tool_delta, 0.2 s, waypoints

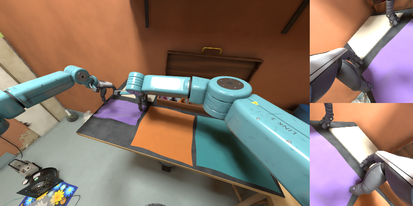R -70 405 426, -1 100 -2, 15 2 99, 65, tips 15 7 124, 21 86 126, 4 86 125. L -269 405 479, -1 100 -2, -42 -3 -91, 64, tips 15 -7 124, 21 -86 125, 4 -87 125. Base. Head -3 43. Camera 426, 0 68 73, 100 0 0

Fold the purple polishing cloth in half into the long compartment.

R500498499500500500499t500500500i499500500m500500500 L500502500500500500499t500500500i500501500m500501500 B500500500 E500499
